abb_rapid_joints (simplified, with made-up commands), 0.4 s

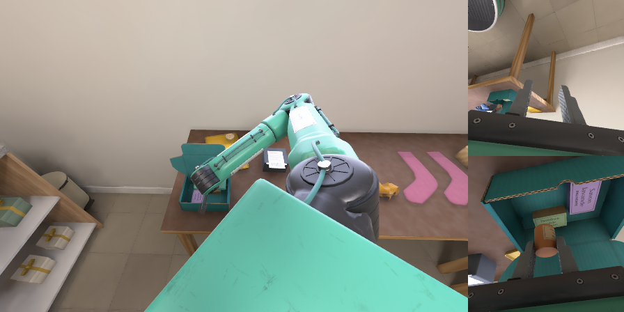R joints 63 63 -100 129 33 -91 129, 436 -348 113, 31 -40 -87, 80 61 0, 31. L joints 53 45 -42 73 93 -90 -72, 678 327 229, 1 -57 -82, 100 1 0, 40. Torso joints 749. Base. Head -52 46. Camera 105 -63 740, 42 -54 -72, -79 -62 0
T_ROB_R: MoveAbsJ [62.7,62.5,-99.7,129.2,33.2,-91.2,129.0], v10, fine, tool0;
T_ROB_R: g_MoveTo 30.9;
T_ROB_L: MoveAbsJ [53.2,44.8,-41.7,73.3,92.9,-89.6,-71.5], v10, fine, tool0;
T_ROB_L: g_MoveTo 40.3;
Set_torso [748.7];
Set_base [0.0,0.0,0.0];
Set_head [-51.9,46.3];

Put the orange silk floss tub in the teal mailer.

T_ROB_R: MoveAbsJ [60.7,61.3,-100.9,126.8,30.8,-89.3,130.1], v80, fine, tool0;
T_ROB_R: g_MoveTo 27.8;
